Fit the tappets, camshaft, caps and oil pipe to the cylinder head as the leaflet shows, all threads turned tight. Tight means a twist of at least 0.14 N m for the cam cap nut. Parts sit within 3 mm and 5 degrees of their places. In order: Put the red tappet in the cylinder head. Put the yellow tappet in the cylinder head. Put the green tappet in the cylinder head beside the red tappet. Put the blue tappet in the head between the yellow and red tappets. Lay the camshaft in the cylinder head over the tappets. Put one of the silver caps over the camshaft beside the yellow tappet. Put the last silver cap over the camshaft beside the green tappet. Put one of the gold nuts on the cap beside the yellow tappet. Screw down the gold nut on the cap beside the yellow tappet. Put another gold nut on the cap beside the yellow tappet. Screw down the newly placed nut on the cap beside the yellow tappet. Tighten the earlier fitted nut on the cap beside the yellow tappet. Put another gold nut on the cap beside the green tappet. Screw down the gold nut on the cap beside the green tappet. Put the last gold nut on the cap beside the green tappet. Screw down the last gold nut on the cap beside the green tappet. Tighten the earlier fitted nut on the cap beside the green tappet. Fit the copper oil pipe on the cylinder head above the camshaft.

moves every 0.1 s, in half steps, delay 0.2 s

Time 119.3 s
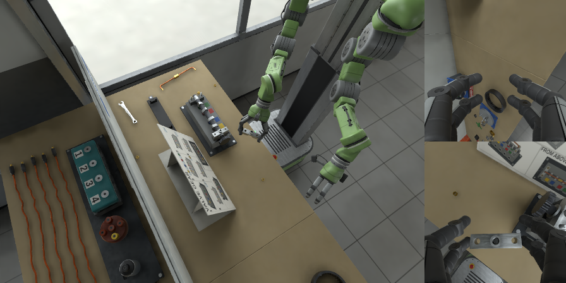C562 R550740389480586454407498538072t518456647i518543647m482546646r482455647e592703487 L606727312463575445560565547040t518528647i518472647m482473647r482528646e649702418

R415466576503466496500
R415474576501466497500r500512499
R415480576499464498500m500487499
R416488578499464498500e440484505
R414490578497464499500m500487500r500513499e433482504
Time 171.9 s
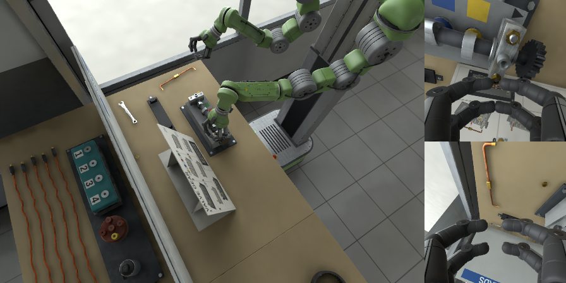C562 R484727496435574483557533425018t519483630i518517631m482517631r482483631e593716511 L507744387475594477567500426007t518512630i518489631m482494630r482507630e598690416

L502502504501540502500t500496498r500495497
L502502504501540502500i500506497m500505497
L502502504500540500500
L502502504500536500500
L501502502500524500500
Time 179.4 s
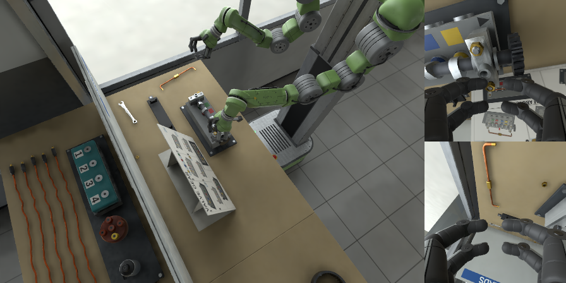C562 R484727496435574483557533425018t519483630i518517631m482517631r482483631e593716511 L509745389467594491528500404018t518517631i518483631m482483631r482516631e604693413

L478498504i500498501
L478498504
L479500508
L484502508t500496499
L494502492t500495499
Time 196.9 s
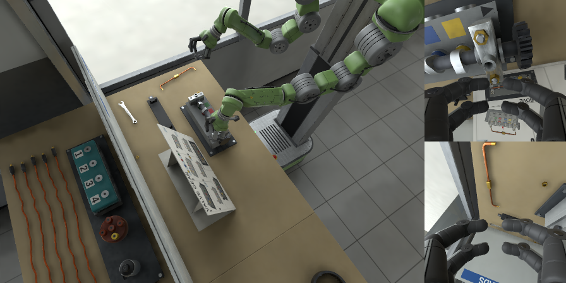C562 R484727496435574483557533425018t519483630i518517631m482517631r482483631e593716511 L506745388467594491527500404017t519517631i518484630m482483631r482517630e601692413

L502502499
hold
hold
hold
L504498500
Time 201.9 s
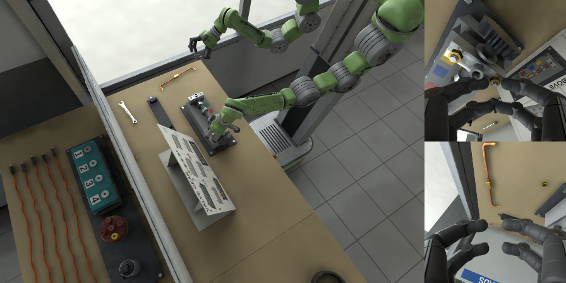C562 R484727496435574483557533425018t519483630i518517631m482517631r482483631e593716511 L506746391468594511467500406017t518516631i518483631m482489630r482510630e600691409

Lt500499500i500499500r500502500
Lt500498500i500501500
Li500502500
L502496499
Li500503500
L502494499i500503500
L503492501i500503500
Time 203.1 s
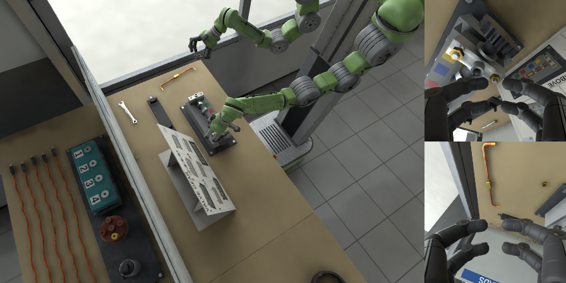C562 R484727496435574483557533425018t519483630i518517631m482517631r482483631e593716511 L506745391468594511467500406018t519517631i518483631m482484630r482516631e600691409

L514480502500472500500
L518492505500462500500
L521498505500456500500
L521498505500454500500
L520500504500452500500
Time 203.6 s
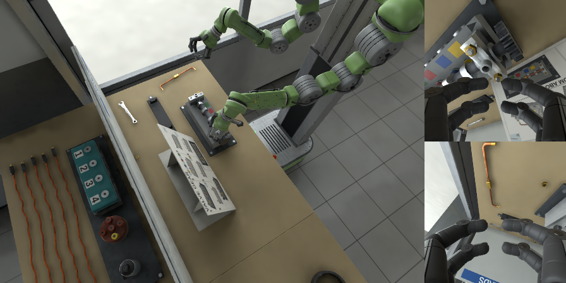C562 R484727496435574483557533425018t519483630i518517631m482517631r482483631e593716511 L509742392466594504489500401017t519517631i518483631m482484630r482516631e603691411

L520500504500452500500
L520500504500454500500
L520498504500454500500
L520498504500454500500
L520498504500454500500
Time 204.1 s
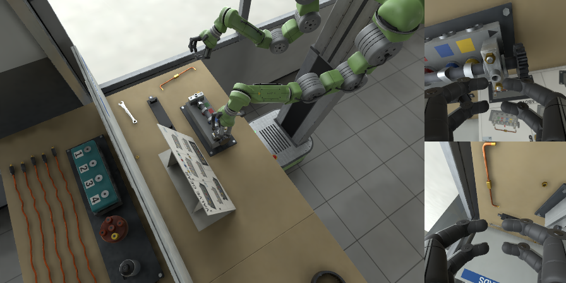C562 R484727496435574483557533425018t519483630i518517631m482517631r482483631e593716511 L513742392467594490531500405017t519517631i518483631m482484630r482516631e608693416

L520500504500452500500
L520498504500452500500
L520500504499454498500
L519500502500458500500
L514506502500468500500
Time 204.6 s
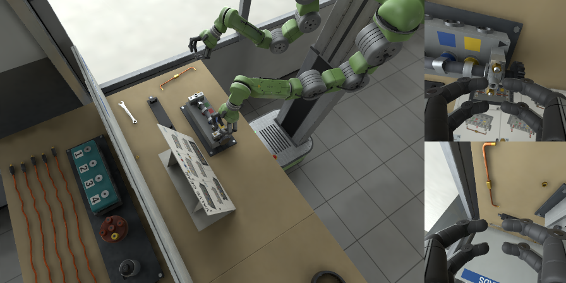C562 R484727496435574483557533425018t519483630i518517631m482517631r482483631e593716511 L518742393474594477567500426017t519517631i518483631m482484630r482516631e610693419

L510514502500480500500
L504510500
hold
hold
hold
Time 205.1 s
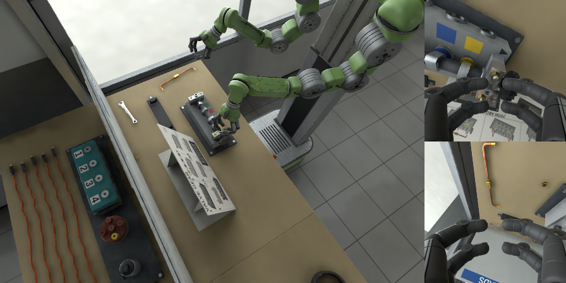C562 R484727496435574483557533425018t519483630i518517631m482517631r482483631e593716511 L520744393480594472581500441017t519517631i518483631m482484630r482516631e609692421

L504506500
L504512500
L504510498
hold
L502500499
L503502501
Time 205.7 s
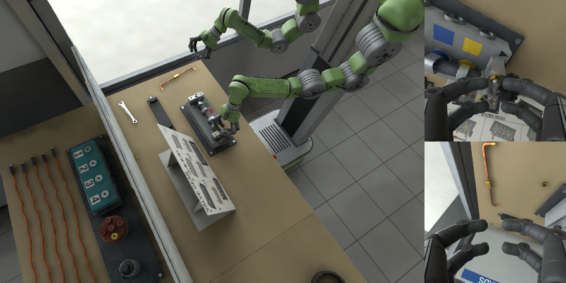C562 R484727496435574483557533425018t519483630i518517631m482517631r482483631e593716511 L520746393479594472580500441017t519517631i518483631m482484630r482516631e610693421

hold
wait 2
Lt500495500i500505500m500505500r500495500
hold
Li500505500m500505500r500495500
Lt500499500i500499500m500505500r500495500
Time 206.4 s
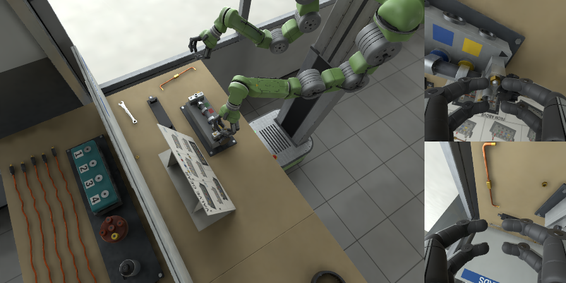C562 R484727496435574483557533425018t519483630i518517631m482517631r482483631e593716511 L520746393479594472580500441011t519513631i518486631m482487631r482513631e610693421

Lt500502500m500505500r500495500
Lm500505500r500495500
Lm500505500r500495500
Lt500494496i500509495m500507495r500493495
Lt500488494i500516491m500513490r500487490
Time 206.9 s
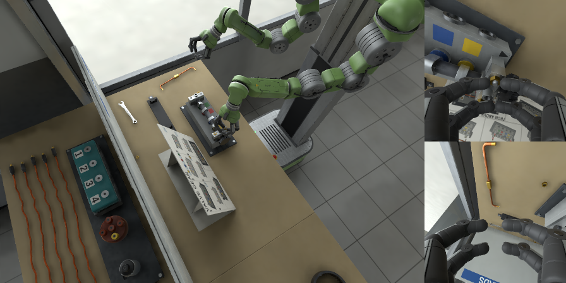C562 R484727496435574483557533425018t519483630i518517631m482517631r482483631e593716511 L520746393479594472580500441013t519514631i518485631m482493631r482507631e610693421

Li500515492
Lt500491496m500512492r500488492
Lt500491495i500515492
L502500499
hold
Lt500490494i500517490m500514492r500486491
Lt500489493i500518489m500514491r500485490
Lm500515490
L502500499500504500500i500519488r500484489
L500500500500514500500t500488492i500520487m500516489r500483488
L500500500500522500500m500517488
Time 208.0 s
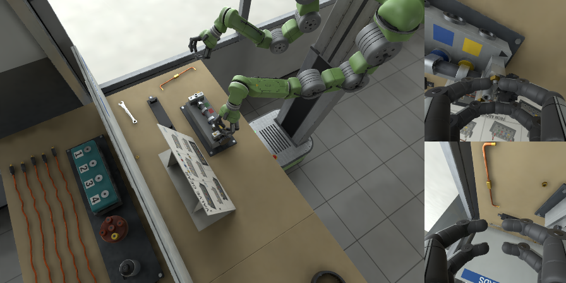C562 R484727496435574483557533425018t519483630i518517631m482517631r482483631e593716511 L520746393480594473580500440007t519511630i518488630m482495629r482505629e610693421

L499500503501526502500t500487491i500521486r500482487
L499500503501526502500t500486491i500522485m500518487r500481486
L499500503500526500500
L499500503500526500500
L499500503500526500500
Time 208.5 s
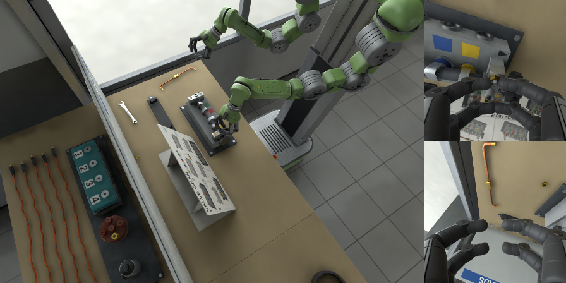C562 R484727496435574483557533425018t519483630i518517631m482517631r482483631e593716511 L520746394475594477569501427007t519511630i518487630m482495629r482505629e612694420

L499500503500526500500
L501500502500526500500
L501500502501526502500
L502500504500528500500
L502500504498528501500
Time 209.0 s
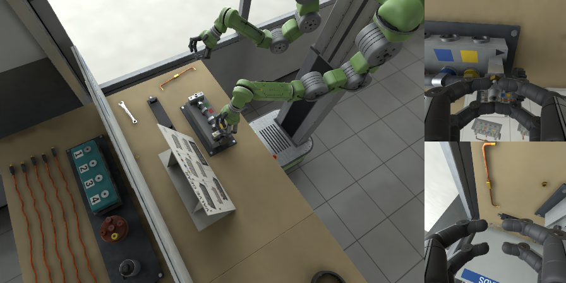C562 R484727496435574483557533425018t519483630i518517631m482517631r482483631e593716511 L519746395471594483550500413007t519511630i518487630m482495629r482505629e613695419

L502500504500526500500
L502500504500526500500
L502502504500526500500i500523484
L502500504500522500500
hold
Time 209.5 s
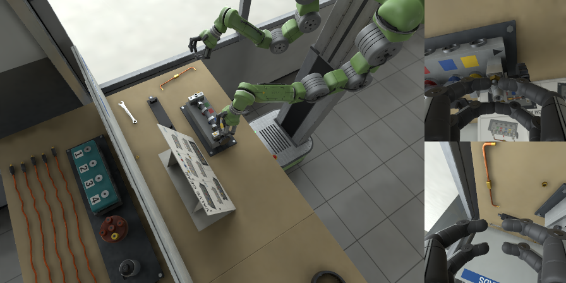C562 R484727496435574483557533425018t519483630i518517631m482517631r482483631e593716511 L519746396467594491529500404007t519511630i518487631m482495629r482505629e614696418

hold
hold
Lt500493496i500513493m500510494r500489494
Lt500499500i500501500m500501500r500499500
Lt500501500i500499500m500499500r500501500
Lt500502500i500498500m500499500r500501500
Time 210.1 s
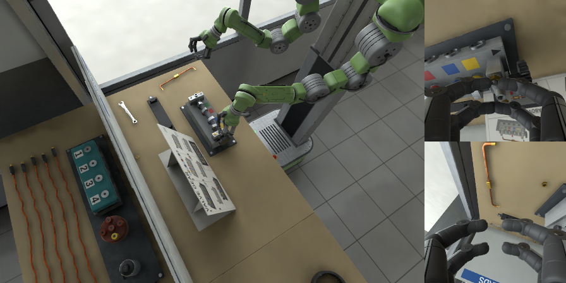C562 R484727496435574483557533425018t519483630i518517631m482517631r482483631e593716511 L518746396467594494520500402008t519511630i518487631m482495629r482505629e614696418

Lt500503500i500497500m500498499r500502499
L502500499t500503500i500497500m500498499r500502499
Lt500505500i500495500m500492500r500508500
Lt500503500m500492501r500508501
Li500496500
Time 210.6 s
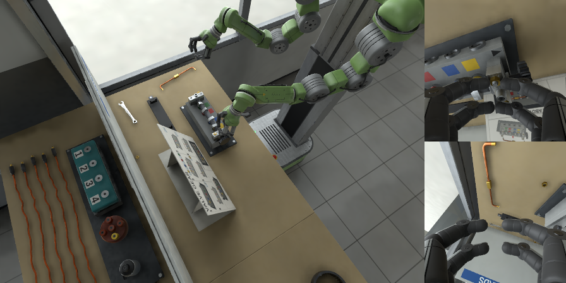C562 R484727496435574483557533425018t519483630i518517631m482517631r482483631e593716511 L519746396467594494519500402015t519515630i518484631m482491629r482509629e614697418

Lt499500500i500498500
Li500501500m500498501
Li500503500
hold
hold
L503496501
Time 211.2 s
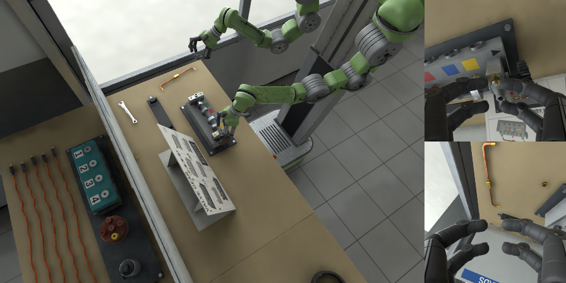C562 R484727496435574483557533425018t519483630i518517631m482517631r482483631e593716511 L518746396467594494519500402019t518517630i518482631m482484630r482516630e614697418

L503492501
L502492499
hold
Le500510500
hold
hold
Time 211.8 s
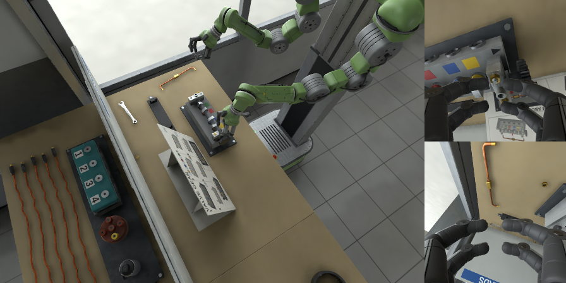C562 R484727496435574483557533425018t519483630i518517631m482517631r482483631e593716511 L518745396467594494519500402017t518517630i518483631m482484630r482516630e614696418

L503498501
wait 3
L503498501
hold
hold
L504498498501490502500
L504500498501478502500
L505500497498472501500
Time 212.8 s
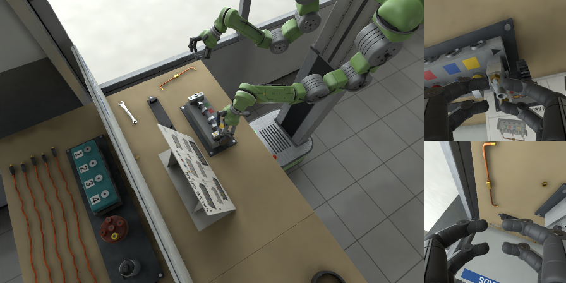C562 R484727496435574483557533425018t519483630i518517631m482517631r482483631e593716511 L519745396467594494519500402017t518517630i518483631m482484630r482516630e614697418

L505498497497470499500
L506498499500470500500
L504498498500470500500
L505498497500470500500
L505498497500470500500
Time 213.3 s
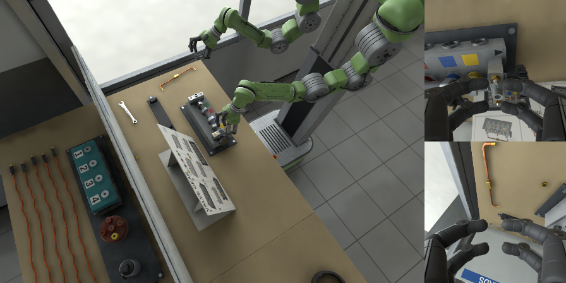C562 R484727496435574483557533425018t519483630i518517631m482517631r482483631e593716511 L519745395469594485544500410017t518517630i518483631m482484630r482516630e614696419

L505500497500470500500
L504498496500470500500
L505498497500470500500
L505498497500470500500
L504498498500470500500
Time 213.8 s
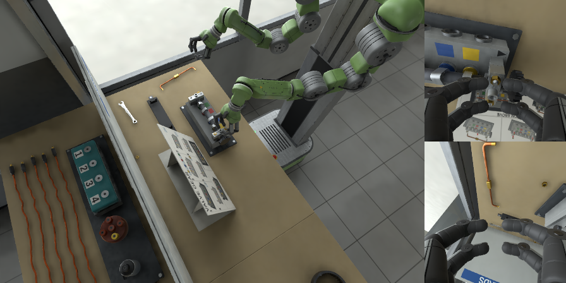C562 R484727496435574483557533425018t519483630i518517631m482517631r482483631e593716511 L520745394474594478564500423017t518517630i518483631m482484630r482516630e612695420

L504498498500470500500
L505498497500470500500
L505498497500470500500
L504500496500470500500
L504498496498470501500
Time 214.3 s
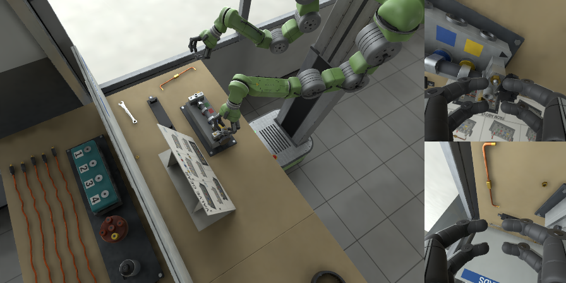C562 R484727496435574483557533425018t519483630i518517631m482517631r482483631e593716511 L521745394481594472583500444017t518517630i518483631m482484630r482516630e610693421

L505498497500470500500
L505498497500470500500
L505500497500472500500
L503498496500476500500
L504500498500486500500
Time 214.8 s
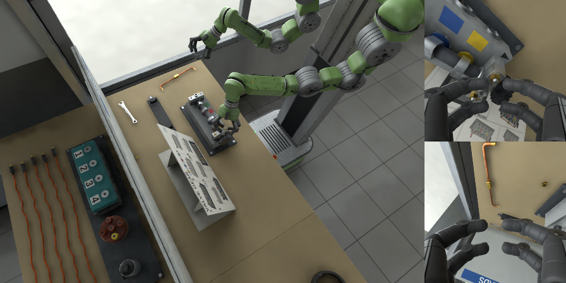C562 R484727496435574483557533425018t519483630i518517631m482517631r482483631e593716511 L522745393489594468595500468017t518517630i518483631m482484630r482516630e606690421

L502504499
hold
L502502499
hold
hold
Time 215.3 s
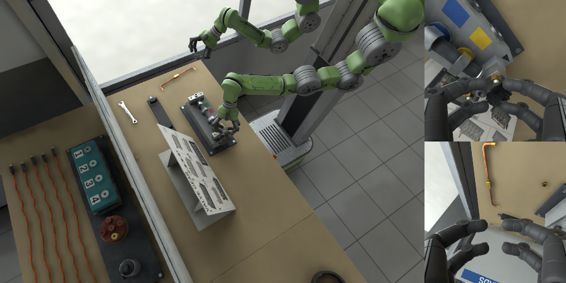C562 R484727496435574483557533425018t519483630i518517631m482517631r482483631e593716511 L522746392493594467598500479017t518517630i518483631m482484630r482516630e603689421

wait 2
Lt500497500i500503500m500503500r500498500
Lt500495500i500505500m500505500r500495500
Li500505500
Lt500496500i500505500m500505500r500495500
Lt500502500i500505500m500505500r500495500
Li500500499m500505500r500495500
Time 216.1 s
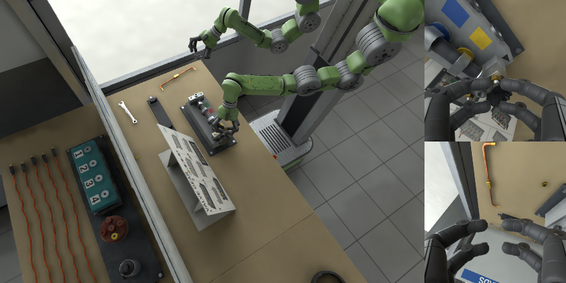C562 R484727496435574483557533425018t519483630i518517631m482517631r482483631e593716511 L522746392493594467598500479010t518513631i518487631m482487631r482512630e603689421

Li500500499m500505500r500495500
Lt500499500i500502499m500501500r500500499
L504498500t500495498i500507497m500504497r500496497
Li500508497
Lm500504497
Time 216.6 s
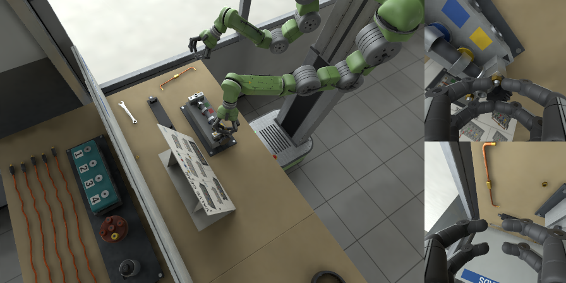C562 R484727496435574483557533425018t519483630i518517631m482517631r482483631e593716511 L522746392493594467598500479011t518515631i518488631m482493631r482507631e603689421

Li500508497m500504498
Lt500496498i500509496m500505498r500495498
Lt500495498i500509495m500506497
Li500510495r500494497
Lt500494497i500511494m500507496r500493496
L502500499500510500500
L502502499500520500500t500493496i500513492m500508495r500492495
L500502500500524500500i500514492m500509494r500491495
L500502500500524500500
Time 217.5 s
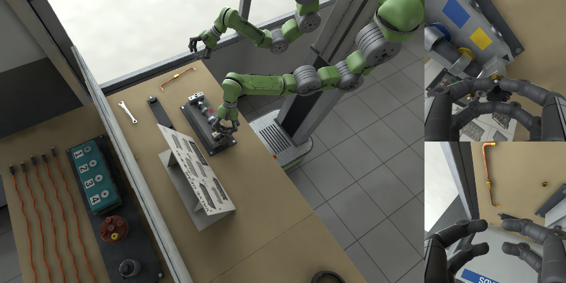C562 R484727496435574483557533425018t519483630i518517631m482517631r482483631e593716511 L522746393492594467597500475007t518513631i518489631m482494630r482506629e604689421

L500502500500526500500t500492495i500516490m500511493r500489493
L501502502500526500500
L501502502500526500500t500490495i500517489m500512493r500489493
L501502502500526500500t501490494i500518488m500513492r500488492
L501502502500526500500t501489494i500519487m500513491r500487492
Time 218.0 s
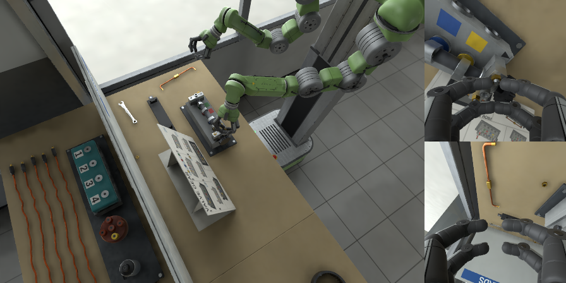C562 R484727496435574483557533425018t519483630i518517631m482517631r482483631e593716511 L521746393485594470589500455008t518513631i518489632m482494629r482505629e607692421

L502502504500524500500
L504502503500516500500t500488493i500521485m500515490r500486491
Li500522484r500485490
Lt499487492i500523483m500516489
Lm500517488r500484489
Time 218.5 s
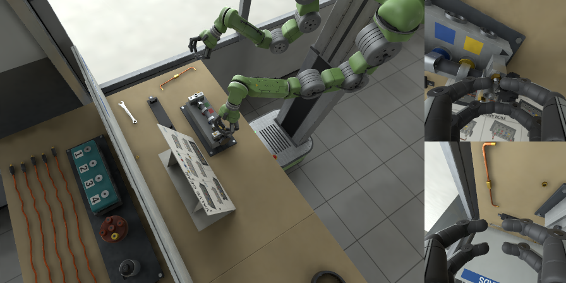C562 R484727496435574483557533425018t519483630i518517631m482517631r482483631e593716511 L520746393479594473580500440009t519513631i518488632m482494629r482505629e609693421

Lt500490494i500519487m500513491r500487492
Lt500496498i500507496m500505497r500495497
Lt500501500i500499500m500499500r500500501
Lt500502500r500501500
Lt500503500i500498500m500498500r500502500
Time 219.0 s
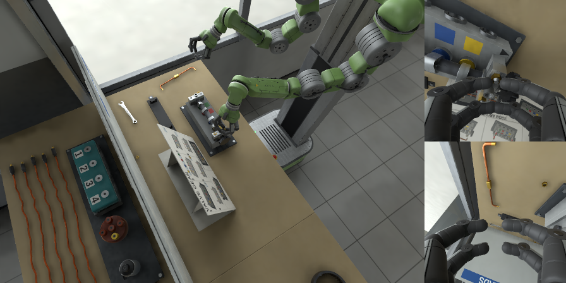C562 R484727496435574483557533425018t519483630i518517631m482517631r482483631e593716511 L520746393479594473580500440009t519513631i518488632m482494629r482505629e609693421

Lt501503500i500497500m500498499r500502499
Lt500505500i500494500m500494500r500507500
Lt500502500i500495499m500492501r500508501
Lt499500500i500496499r500507501
Lt500498500i500500499r500504501
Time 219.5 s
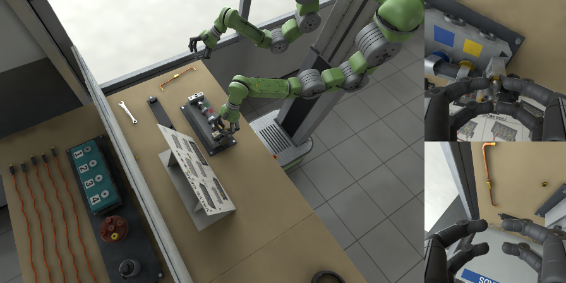C562 R484727496435574483557533425018t519483630i518517631m482517631r482483631e593716511 L520746393480594473580500439020t519518631i518483632m482488630r482512629e610693421

Lr500502501
Lm500499500
Li500501500
Lr500501500
L502496499
L502494499
L502492499
hold
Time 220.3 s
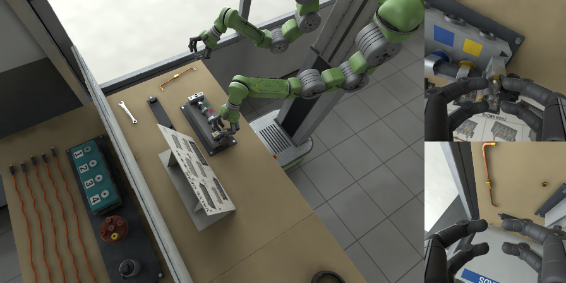C562 R484727496435574483557533425018t519483630i518517631m482517631r482483631e593716511 L520746393479594473580500439018t519517631i518483631m482484630r482516631e610693421

hold
hold
R505516487503492492500t500497500i500503500m500503500r500497500 L503478501
R505536470505484482500 L505458497498500501500
R506558454505476475500 L517450476497500504500
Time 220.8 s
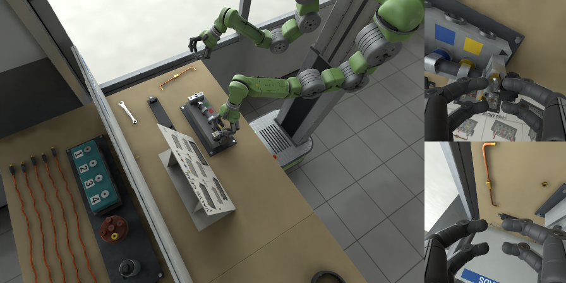C562 R484727496435574483558533425018t519483630i518517631m482517631r482483631e593716511 L520745393480594473580500440017t519517631i518483631m482484630r482516631e609693421

R506574441506470468500 L534460452496500504500
R509584433505464464500e467492492 L550470426495500507500e545520482
R510586430504460462500e438482484 L559482413492500511500
R510586435500462464500e434486484 L565488405491500509500e536518491
R506578441497466468500 L565488405491500509500
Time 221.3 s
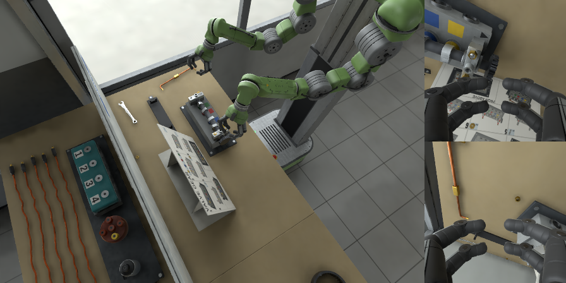C562 R486746482462589474581518444023t519480630i518520631m482520631r482480631e584714509 L527735382475592470579502439017t519517631i518483631m482484630r482516631e615693419

R506566459496476479500 L565488405490500512500
R502548477497488490500 L565488405490500512500
R503526492499496498500 L565488405489500510500
L565486405489500510500
L566488407489500510500
